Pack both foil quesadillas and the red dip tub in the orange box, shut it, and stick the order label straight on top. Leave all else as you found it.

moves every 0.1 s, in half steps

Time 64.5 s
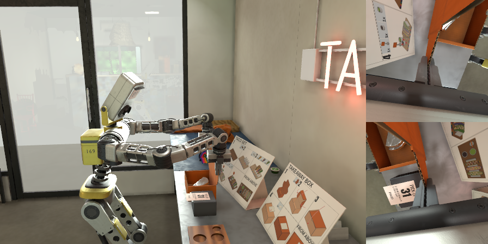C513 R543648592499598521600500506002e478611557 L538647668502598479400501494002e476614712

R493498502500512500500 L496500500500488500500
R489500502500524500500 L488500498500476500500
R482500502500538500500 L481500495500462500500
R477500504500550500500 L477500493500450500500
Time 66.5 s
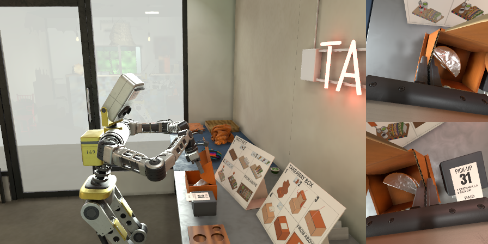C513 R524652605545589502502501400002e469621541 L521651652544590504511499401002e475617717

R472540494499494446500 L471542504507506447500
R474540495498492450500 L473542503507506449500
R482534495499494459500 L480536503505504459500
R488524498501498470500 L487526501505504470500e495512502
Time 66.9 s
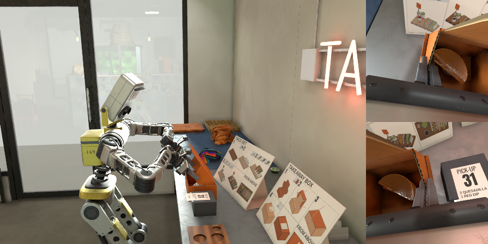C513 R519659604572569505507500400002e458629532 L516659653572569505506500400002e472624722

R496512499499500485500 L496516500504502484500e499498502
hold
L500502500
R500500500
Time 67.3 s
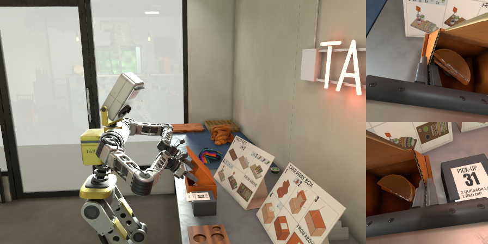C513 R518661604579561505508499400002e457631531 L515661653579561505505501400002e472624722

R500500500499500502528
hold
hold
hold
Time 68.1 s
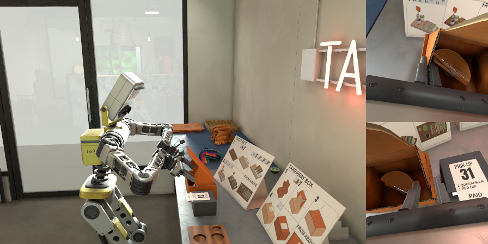C513 R511658603578562506507500400030e456630530 L515661653579561505505502400002e472624722

R442454491518500515500
R457454484527496525500
R474458479534494534500
R486460480539494538500
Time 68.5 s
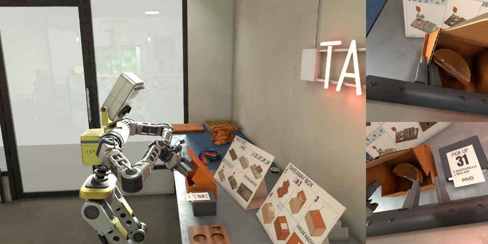C513 R504649600567572519508518402030e448623522 L515661653579561505505502400002e472624722

R494460481539494538500
R498460482539494538500
R498458482539494538500
R496456481539494538500
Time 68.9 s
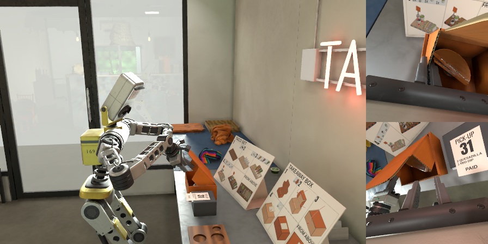C513 R503639596541579546501550414030e439617516 L515661653579561505505502400002e472624722

R496456483541494539500
R499464487541494539500
R501472492539494538500
R504482500539492538500
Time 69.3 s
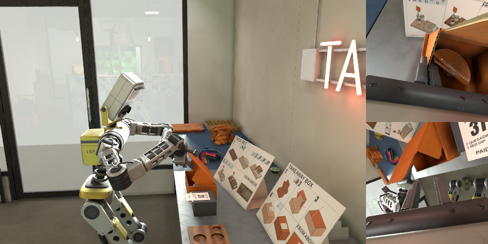C513 R503632593517570570487572432030e437617515 L515661653579561505505502400002e472624722

R508492507539492538500
R511500511539494538500
R513504511537494538500
R513504511537494538500
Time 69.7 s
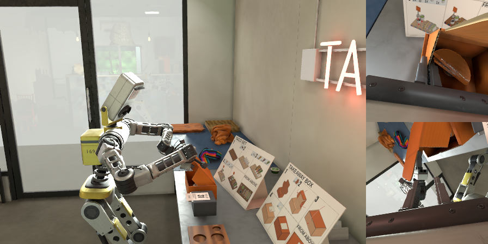C513 R505632595498552586470581450030e442622519 L515661653579561505505502400002e472624722

R513504511539494538500
R514504509539494538500
R516504508537494538500
R516502508537494538500
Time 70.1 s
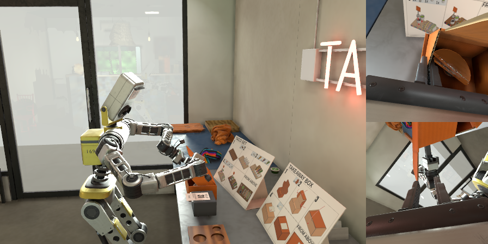C513 R508632597483522596448581472030e448630524 L515661653579561505505502400002e472624722

R516502508539494538500
R519502507539494538500
R517500511536496535500
R508494529527496525500e512524524
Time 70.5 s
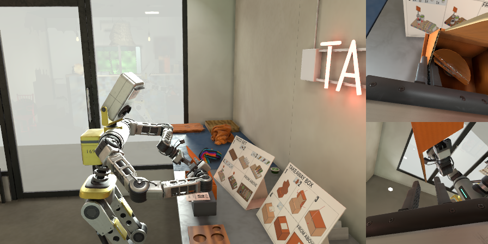C513 R511633599477489597428569491030e453638531 L515661653579561505505502400002e472624722

R497490546516498515500e508514514
R492492548508498507500
R494494534
R495496518
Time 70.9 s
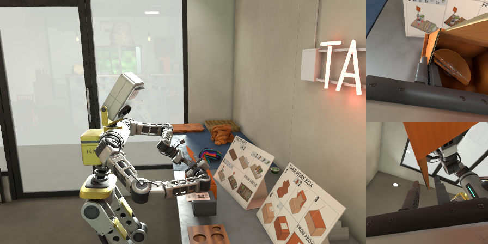C513 R510631608477479595423564495030e454640534 L515661653579561505505502400002e472624722

hold
hold
hold
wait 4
R501500498500500500470 L500502500500500500528
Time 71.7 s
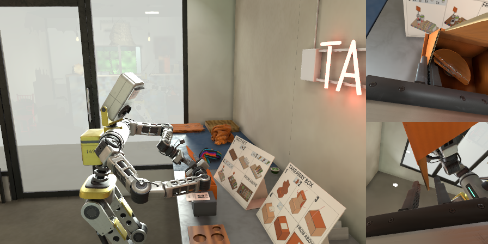C513 R510631608477480595423564495030e454640534 L515661653579561505505502400002e472624722

hold
hold
hold
L490492498e503486497
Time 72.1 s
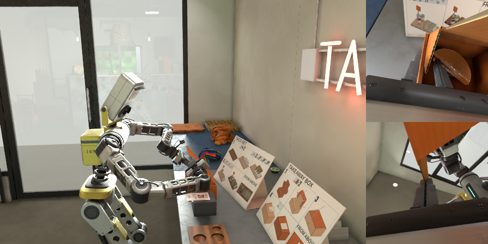C513 R510630608477480595423564495002e454640534 L515661653579561505505502400030e472624722

L467482496497500501500e508462497
L451466499499504502500e507444503
L447452510500510504500e498442516
R496502499500500496500 L474448524505522510500e479448554
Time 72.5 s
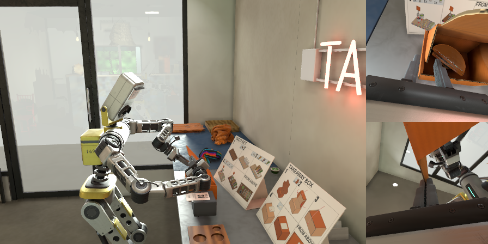C513 R510630608477480595424564495002e454641534 L507656653578562503503501400030e473614723

R494506500499500485500e500498500 L520454542510536514500e456454588
R491510501501500470500 L554460548511544517500e441470599
R487516499501500458500 L564462546511548517500
R485520499502500449500 L562466523511548517500
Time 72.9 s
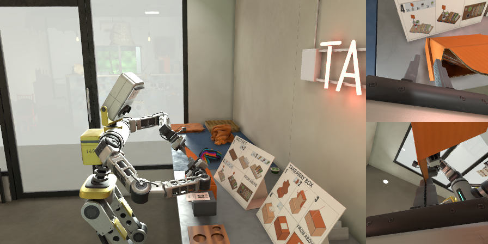C513 R508632608474484595438578496002e454641534 L514646662568572485472507404030e462606741

R487524499503500448500 L555474491511548517500
R491524501503500446500 L549484455509548516500
R494524500503500446500 L544494423509548516500
R496524500503502446500 L539500403511548517500
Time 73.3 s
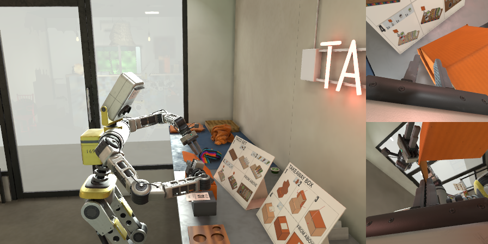C513 R506637608469492595472596498002e454642535 L525642654550581469439507421030e466603736

R496524499503502446500 L536502398511550517500
R498524499503500446500 L535504398511548517500
R500524500503500446500 L530508398511548515500
R504524501503500446500 L518512406510544512500
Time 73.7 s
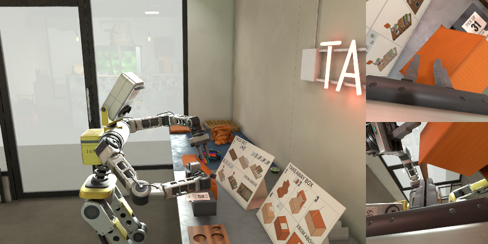C513 R505642608468501595506600501002e454644536 L532642635529588463417504444030e476603711

R506524500503500446500 L503518424507534511500
R508522501503500446500 L497516452506520507500
R508522501503500446500 L497508480
R510518502503502452500 L499502497500502500500
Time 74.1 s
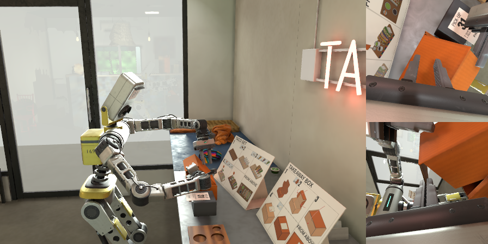C513 R507648608471512595548588504002e454645537 L533645621515592463407500463030e478604696

R508514501502502462500
R506508500501500475500
hold
hold
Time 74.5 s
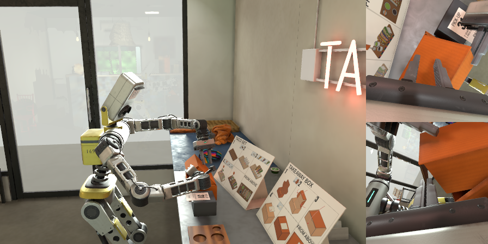C513 R508650608474516595564577504002e453646537 L533645621515591462407500463030e478604696

hold
R498494499498500510514 L498504499500500500470
R496488499498500523500 L498508499
R494484500497500537500
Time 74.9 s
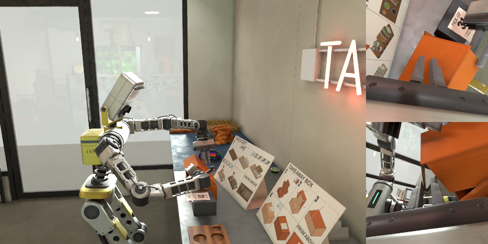C513 R508648608473515595557582504016e454645537 L532646621515591462407500463000e478605697

R494480500497500548500
R496476499497500554500
R498472499497500554500
R500470500497500554500
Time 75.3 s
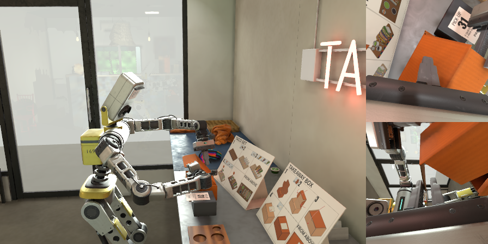C513 R507644608469507595528596502016e455644537 L532646621515591462407500463000e478605697

R504470500497500554500
R509472493497500552500
R511474483497500548500
R515486465499500532500
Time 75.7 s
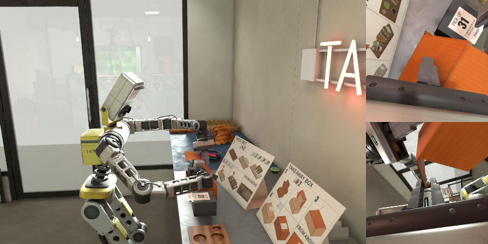C513 R508637606468496595484599499016e456642537 L533646621515591462407500463000e478605697

R518496453499500515500
R512498468
R502500488
R500500500500500500500
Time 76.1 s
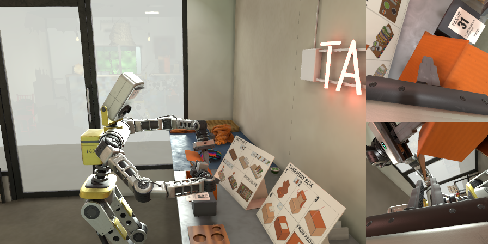C513 R511637599469494595478597498016e457640536 L532646621515591462407500463000e478605697

R500500500
R500500500498500499540
R501504498491494496540
R501508498481488493540
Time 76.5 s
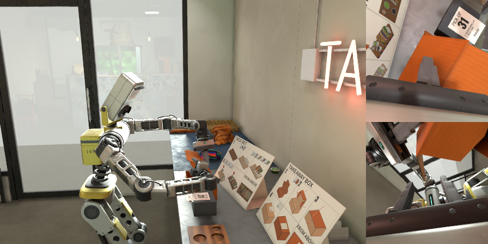C513 R511637599466499594479598493056e458640537 L532646621515591462407500463000e478605697

R501512496471482487540 L500502500
R502518494461478483536 L501502498
R505518493456476481500
R503518499458474482500 L501502498
